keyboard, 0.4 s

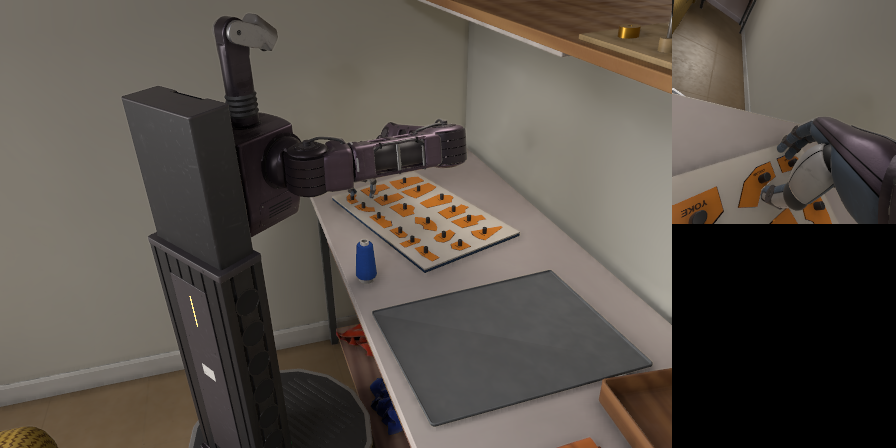R 19 720 1447, -1 100 3, -89 -2 46, 42, tips 13 12 105, 20 67 105, 5 67 105, -9 34 55, -18 33 49. Base. Camera 782, -4 49 87, 100 8 0

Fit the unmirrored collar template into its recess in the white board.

> a10 r54 s35 z10 thumb 0 -1 0 index 0 1 0 middle 0 2 0
